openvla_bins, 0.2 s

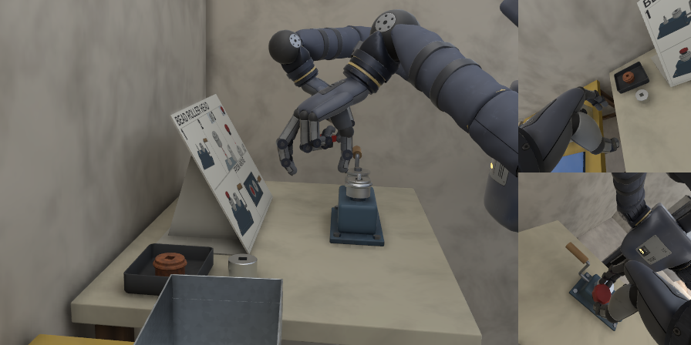R 156 -84 1375, -3 97 22, 100 2 4, 35, tips 15 22 124, 24 71 125, 7 72 125, -10 43 56, -22 42 51. L 89 -12 924, -2 98 22, 99 -1 13, 64, tips 15 -7 124, 23 -86 126, 6 -87 126, -10 -41 66, -21 -39 60. Camera 1215, 2 -97 -22

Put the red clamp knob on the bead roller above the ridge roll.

141 134 100 129 73 114 51 128 128 128 128 128 128 128 128 128 128 128 128 128 128 128 128 128 128 128 128 128 170 128 128 128 128 128 128 128 128 128 128 128 128 128 128 128
